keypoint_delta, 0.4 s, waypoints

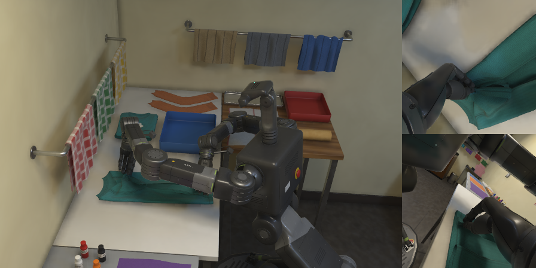R 76 1216 1398, -2 92 -39, -12 -39 -91, 0, tips 15 40 125, 22 50 126, 8 51 125, -13 47 122, -28 49 109. L -266 1205 1500, -11 74 -67, -1 -67 -74, 0, tips 15 -44 124, 21 -53 127, 3 -47 125, -12 -47 122, -28 -49 110. Base. Camera 1246, 2 55 83, 100 -4 0

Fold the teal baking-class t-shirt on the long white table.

R500496501500503510500505510t501506496i499506500m497506499r500511501l498515501 L500494501500508507500506509t502498497i499499498m500488501r499487501l498484501 B500500500
